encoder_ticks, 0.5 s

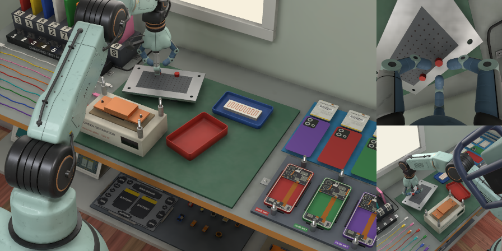R joints -12 47 60 -2 63 -18, 614 135 62, 1 0 -100, 86 51 1, 32, tips 0 -24 133, 21 12 132, -20 12 132. Torso joints 236. Base. Camera -679 -787 1222, 63 40 -66, 52 -85 -2
1911,2585,2730,2022,2765,1844,32,0,-24,133,21,12,132,-20,12,132,236,0,0,2048

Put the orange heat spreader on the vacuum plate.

1909,2567,2720,2023,2794,1845,32,0,-23,132,21,12,132,-20,12,132,236,0,0,2048
